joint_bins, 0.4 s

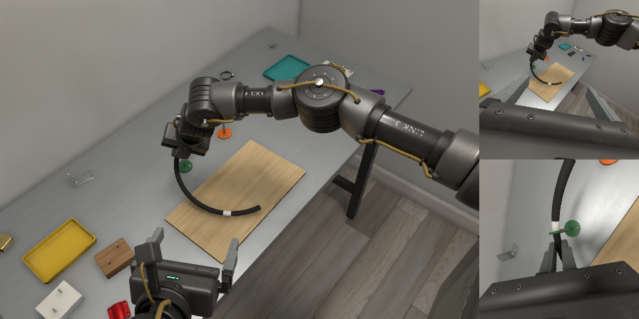R joints 91 10 -110 42 -54 -4 5, 798 -220 894, 49 -5 -87, -75 -52 -40, 11. L joints 71 37 -43 135 -65 -16 -69, 476 45 1135, 40 -83 -39, -90 -43 -1, 110. Torso joints 709. Camera 220 241 1688, 41 -51 -76, -81 -59 -4

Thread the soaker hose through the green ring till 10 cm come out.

127 124 128 118 126 128 132 0 128 128 128 128 128 128 128 255 128
